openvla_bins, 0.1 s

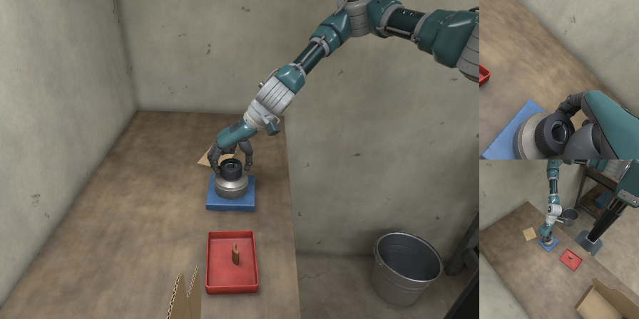R -19 21 882, 0 80 60, -100 4 -6, 63, tips 15 8 124, 24 86 126, 7 85 126, -10 40 65, -22 39 59. Base. Camera 1486, 1 -81 -59

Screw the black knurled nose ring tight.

128 128 128 128 111 116 165 128 128 128 128 127 128 128 128 128 128 128 128 128 128 128 128 128 128
